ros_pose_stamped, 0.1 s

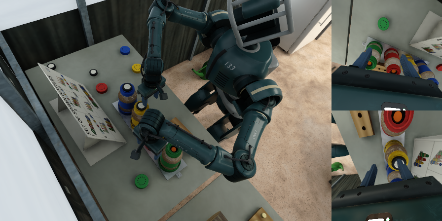R 441 52 217, -1 -1 -100, 88 48 -1, 54. L 508 276 241, 0 0 -100, 52 -86 0, 76. Base. Camera 616 550 996, -24 -47 -85, -95 28 12
right_pose: {position: {x: 0.4412, y: 0.0523, z: 0.2167}, orientation: {x: -0.512, y: -0.859, z: 0.005, w: 0.002}}
right_gripper: {position: 0.0545}
left_pose: {position: {x: 0.5080, y: 0.2762, z: 0.2411}, orientation: {x: -0.963, y: -0.268, z: 0.002, w: 0.001}}
left_gripper: {position: 0.0761}
base: {forward: 0.0000, left: 0.0000, turn_left: 0.000}

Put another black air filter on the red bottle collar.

right_pose: {position: {x: 0.4412, y: 0.0523, z: 0.2165}, orientation: {x: -0.512, y: -0.859, z: 0.004, w: 0.002}}
left_pose: {position: {x: 0.5076, y: 0.2763, z: 0.2412}, orientation: {x: -0.963, y: -0.268, z: 0.002, w: 0.001}}
base: {forward: 0.0001, left: -0.0004, turn_left: 0.003}
